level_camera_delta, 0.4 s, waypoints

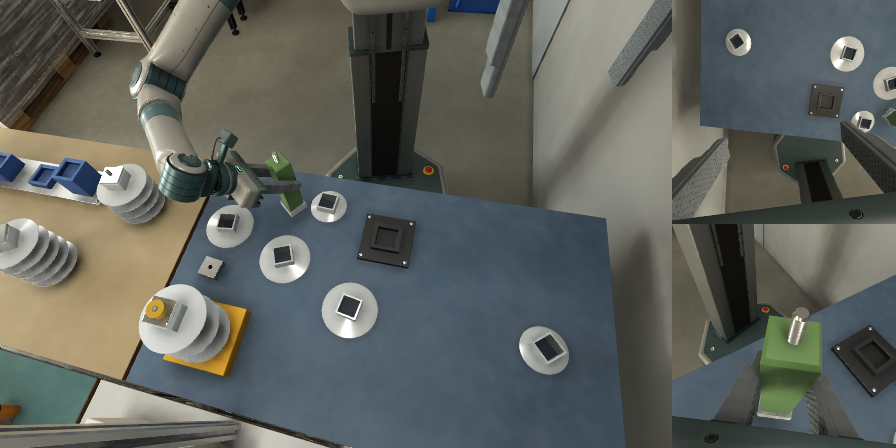R -176 696 489, 56 70 44, 61 1 -79, 40. L 212 306 332, 0 100 0, -100 0 -2, 128. Camera 875, -9 88 46, 100 10 0

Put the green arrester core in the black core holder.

R665514437498443500490 L501500501500500500500
